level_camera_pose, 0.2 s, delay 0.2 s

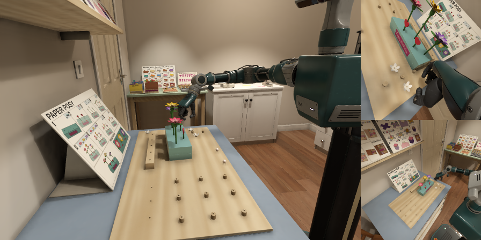R 28 336 987, 1 100 0, -75 0 -66, 18, tips 17 23 106, 17 70 108, 6 43 75, -10 40 66, -21 39 59. Base. Camera 404, -1 32 95, 100 3 0
R507584497501600500425500434018t500500500i500500500m500500500r500500500l500500500 B500500500

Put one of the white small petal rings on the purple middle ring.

R510593496501600500421500438019l499500499
